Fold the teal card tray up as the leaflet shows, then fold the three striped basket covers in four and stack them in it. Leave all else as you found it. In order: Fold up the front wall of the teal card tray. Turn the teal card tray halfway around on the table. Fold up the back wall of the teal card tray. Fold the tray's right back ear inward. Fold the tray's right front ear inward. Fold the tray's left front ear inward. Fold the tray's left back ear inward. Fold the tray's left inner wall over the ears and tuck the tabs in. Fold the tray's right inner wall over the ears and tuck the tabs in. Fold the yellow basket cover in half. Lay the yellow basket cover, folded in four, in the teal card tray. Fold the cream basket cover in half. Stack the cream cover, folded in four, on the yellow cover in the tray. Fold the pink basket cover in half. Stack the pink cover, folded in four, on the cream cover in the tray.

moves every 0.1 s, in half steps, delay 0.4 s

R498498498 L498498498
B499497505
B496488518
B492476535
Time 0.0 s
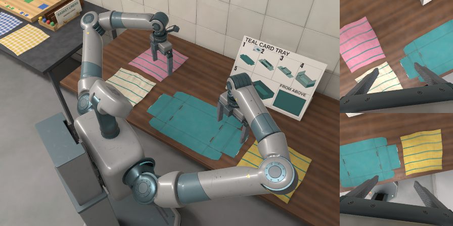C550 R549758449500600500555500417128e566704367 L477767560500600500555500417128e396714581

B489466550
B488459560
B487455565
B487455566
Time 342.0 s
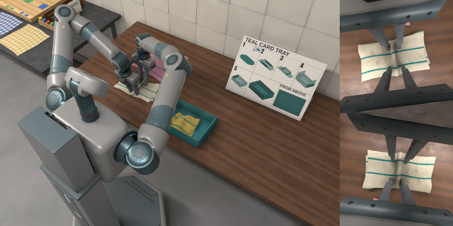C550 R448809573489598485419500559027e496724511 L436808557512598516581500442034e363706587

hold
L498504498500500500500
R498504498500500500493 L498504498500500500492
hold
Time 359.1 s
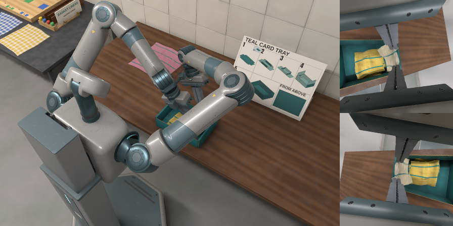C550 R524776494524588459428545552003e547697450 L512776478547588489572455447003e427671533

R460526529498500498500e474508554 L458526527498500498500
R460526527498500498500 L460526527498500498500
R460526527498500498500 L461528525498500498500
R462528528498500498500 L461530525498500498500
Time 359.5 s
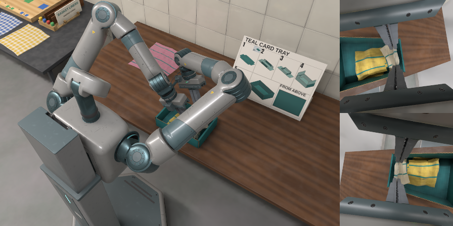C550 R521781496527586457429548552003e545699456 L509781481550586488571452448003e426670532

R463530526498500498500 L463532526498500498500
R465532524 L463532524498500498500e495550572
R467532522499500496500 L465532522498500498500e495564582
R467532522 L466532520e494576588
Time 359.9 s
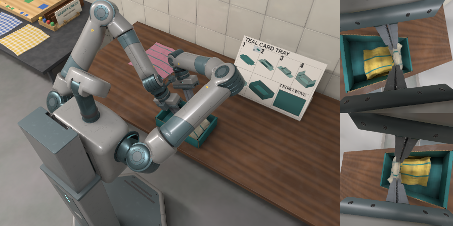C550 R514786501528585456430550551003e540700465 L503786485551585487570450449003e423671538

R469532523 L468532520498500498500e492582584
R470532521498500498500 L470532519e490576573
R474530520 L472532517496500497500e488574567
R474528518498500498500 L475530516e486576563
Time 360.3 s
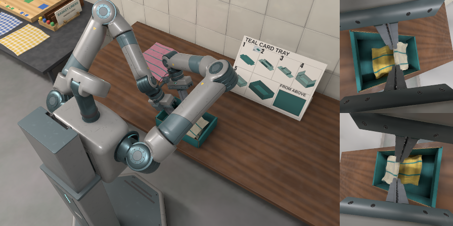C550 R508792506529584455431551551003e536703474 L497792490552584486569449449003e422680550

R477526516 L475526514496500497500e483568556
R479522514499500496500 L477522514
R486514510 L484514509
L491506502
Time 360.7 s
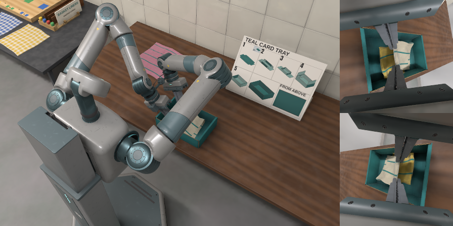C550 R503798510531583454432553550003e532707481 L492798494553583485569447450003e421693563

R498500500
hold
L498500498
R500498500500500500514 L498500498500500498514
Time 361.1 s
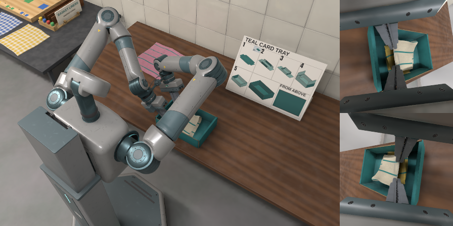C550 R500802512532582453433555550003e528710486 L488802496554582484568446451003e418702571

R500498498 L500498498
R503496496 L501494496
R503492494 L503492496500500500500
R503488496 L503490494
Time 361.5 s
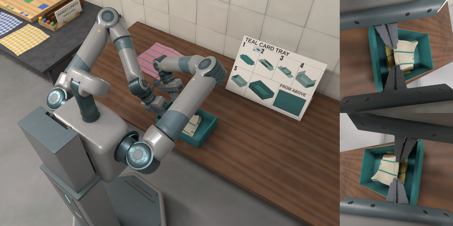C550 R500802512532582453433555550003e528710486 L488802496554582484568446451003e418703571

R500484500 L496484497
R495478507 L490478500
R487464516 L479464504
R481452523502500502507 L470454507502500502507
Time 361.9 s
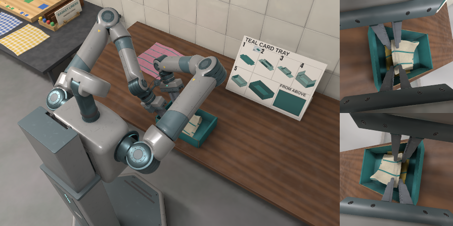C550 R500802512532582453433555550017e529710486 L488802496555582484567445451017e418703571

R481446527507500507500 L468446508507500507500e455412467
R483444527514500515500 L468444508511500516500
R485442526518500524500 L470442509518500524500
R485440526521498528522 L472440509521500528522
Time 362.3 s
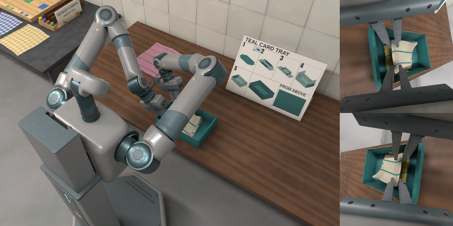C550 R500798513532582453433555550017e528708486 L487798496555582484568445451017e416699571

R482438529523500531500 L472438511523500531500
R480440531523500531500 L470440511523500531500
R480442531523500531500 L467442512523500531500e488456453
R481446527523500531500 L467446512521500530500e497470461
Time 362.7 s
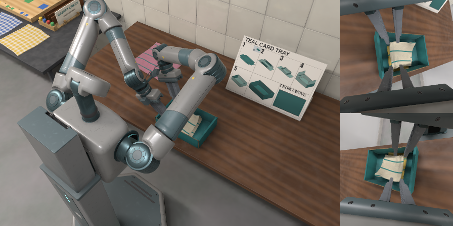C550 R497790518527586457430549552024e528703483 L482790498550586488571451448024e409682562

R481452523521500528500 L472452511521500530500
R484460519518500524500 L476462510518500526500
R490474512511500516500 L484474507511500518500
L491488504506500509500
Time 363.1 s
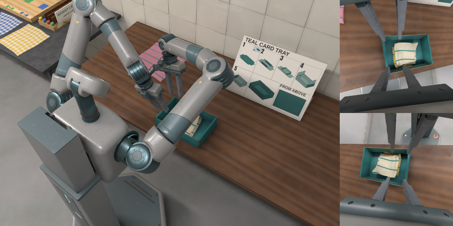C550 R493779524509595470422525557046e534701474 L477779500532595501578475443046e405668549

hold
hold
hold
hold
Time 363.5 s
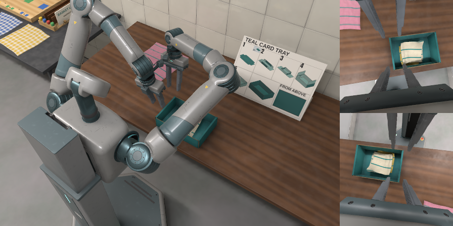C550 R491772527494598481419507559046e539701468 L473772502517598511580493441046e405664543

hold
hold
R498500498 L500500498
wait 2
R498498498
R498498498
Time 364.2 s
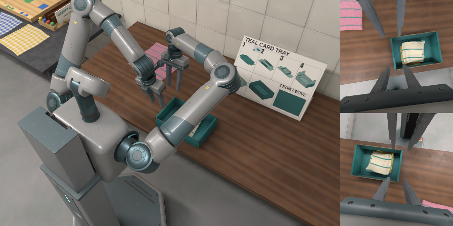C550 R491771528493598481419505559046e540702468 L472771503515598513580495441046e406664543

hold
R508498489502500498492 L490496510500504500500
R525500474506500499500 L476494532499514504500
R545502457511500498500 L463492554499522506500
R555504447511500496500e545502421 L455494567500528508500
R558508442513500496500e545504413 L452494574502530509500
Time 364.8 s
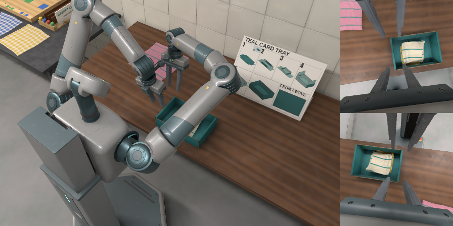C550 R491771527493598481419505559046e540702468 L473771502515598513580495441046e406664543

R558510440513500496500 L451494578502532509500
R558518438513500496500 L450492582500532508500e426542572
R558524438513500494500 L449494586500534508500
R556536439511500494500 L449494590502536511500
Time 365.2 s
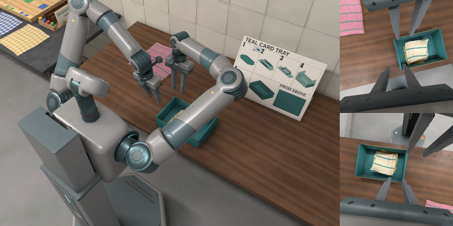C550 R497772522494599486420503559038e546702459 L468770510514598510574497433046e399668552

R551550444511500494500 L450496594502538511500
R539564456507498493500 L449496596502538511500
R521572473 L451498599502540511500e426552547
R506574489 L453498599502540509500
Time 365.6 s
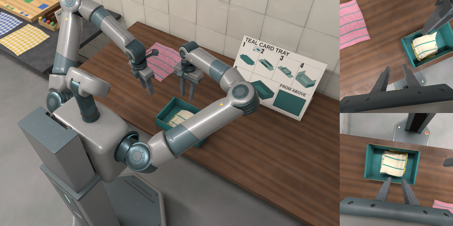C550 R508775511496600494420500559038e554704442 L459769524511599508559500419046e386675564

R498572498 L457500602501542506500
R498568500e510532512 L460500604501542504500
R498560500e508528512 L466502606501542504500
R500550500e506524509 L472502607499542504500
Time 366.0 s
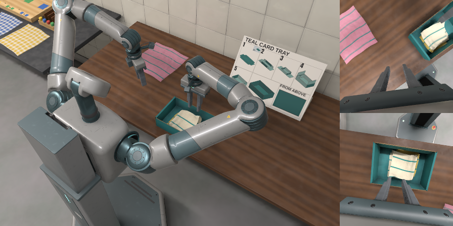C550 R516785503500600500419500559038e559711431 L451769541507600506539503408046e372685575

R498544498 L479502610499542504500
R500538498 L483504611499542504500
R498532498 L490506610501542504500e487536516
R498526498 L492506608501540504500
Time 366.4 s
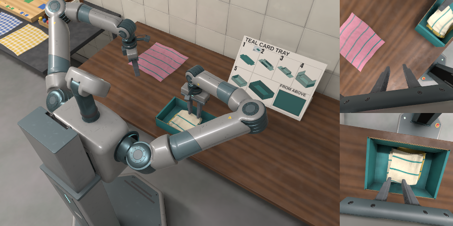C550 R516798503500600500419500559038e561717433 L444769559505600505514504401046e360695581

R498518498 L496506607501540504500
R500512500 L501506604502538502500
L503508602502536502500
R500498498 L506508599502534502500
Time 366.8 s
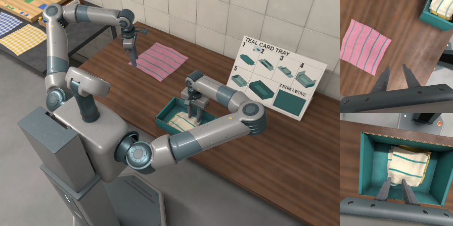C550 R516805503500600500419501559038e562720434 L441770578504600502489502401046e353703585

R498490498 L509508593500534502500e535518511
R498472498 L510508589500532502500
R498450498 L511508583502530502500
R498430500502500500508 L508506565502522502500
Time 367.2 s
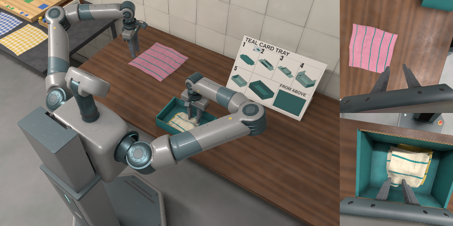C550 R516807503500600500419500559038e562722435 L440772597502600501466501406046e354709587

R496420499e490460490 L505502538502514500500
R493414503e485452495
R490410508
R483408515500504500500 L500498498
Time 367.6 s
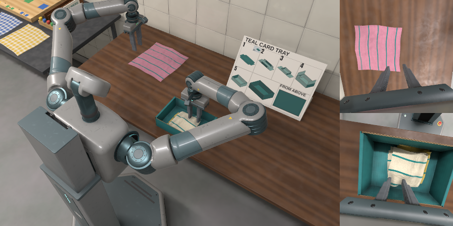C550 R516803503500600500419500559038e562720434 L442774613501600499449499414046e360712589

R476410522500508500500
R468420529498512500500
R461430535498514500500
R464448532500512500500
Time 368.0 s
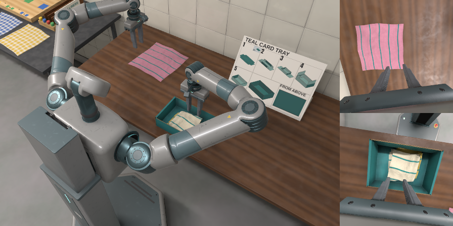C550 R515791504500600501419500559046e559712432 L442774618500600499444500417046e362713590

R476470520
hold
hold
hold
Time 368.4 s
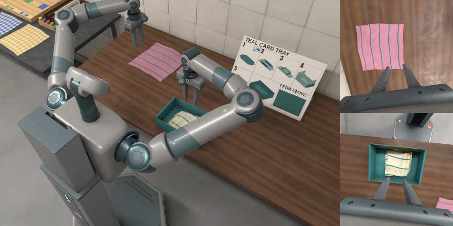C550 R511776508500600500422500563046e555704437 L442774618500600500444500417046e362713590

hold
hold
hold
hold
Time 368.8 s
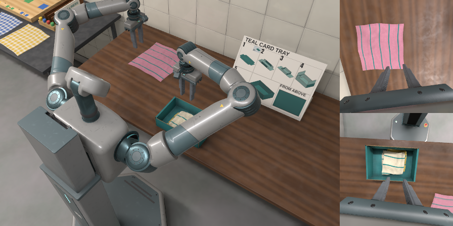C550 R507771512500600500425500566046e553701440 L442774618500600500444500417046e362713590

L501496496
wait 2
R494498521500510500500 L501502504
R488498544500520502500 L504506513
R482500566500528502500e474490562 L506510521500502500500
R480502574502530502500e469490566 L508512524
R479502578502534502500 L508512524500504500500
R479500580502536502500 L506514521
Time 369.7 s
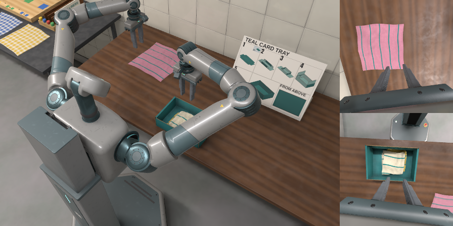C550 R507771512500600500426500567046e553701441 L443774618500600500444500417046e362713590

R479502581502538502500 L506514521502504500500
R478504585504538503500 L508516522
R480504588504540503500 L508518524502504500500
R480504588504540503500 L510520524
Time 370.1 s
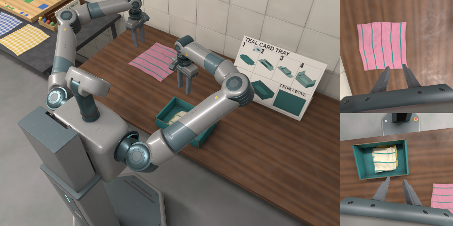C550 R504772523499600500437499577046e548699451 L444776622500600500443500418046e365715590

R481506590502542502500 L508520522500504500500e524512502
R481508590502542502500 L508520522e524510502
R483508590502544502500 L507522520500504500500
R483510590503544505500 L509524518
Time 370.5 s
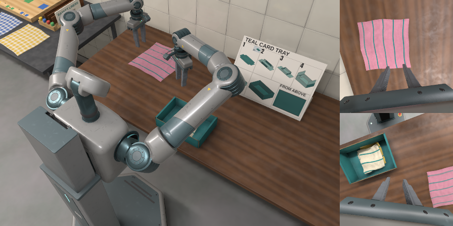C550 R500772538497600501456498590046e541699463 L445779626500600500441500419046e368717591

R485514591503544505500 L507524518502504500500
R485518589501544504500 L507524516502504498500
R485522589501544504500 L505524515
R486524587501544504500 L506524513500504500500
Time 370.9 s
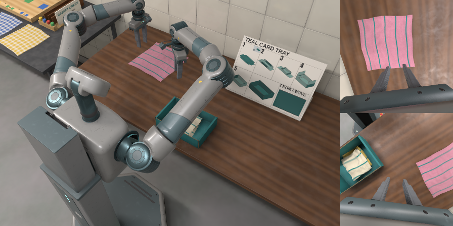C550 R497774556496600502483498599046e533700476 L446783631500600499439500421046e371718591

R488528585501544504500 L506524511
R491532580501542504500 L506524509
R492534576501542504500 L505526507
R491536570501540504500 L505526507
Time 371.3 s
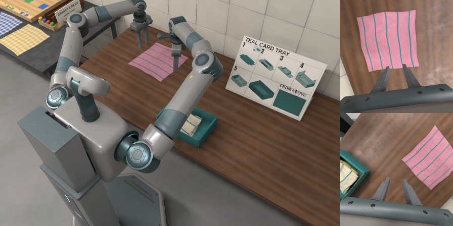C550 R494777572494600503510498599046e523704488 L448788634500600500438500422046e373721592

R492540564501538504500 L505526507
R496542556501536504500 L503526507500502500500
R497550550502532502500 L503526505
R498558542502526502500 L502524502
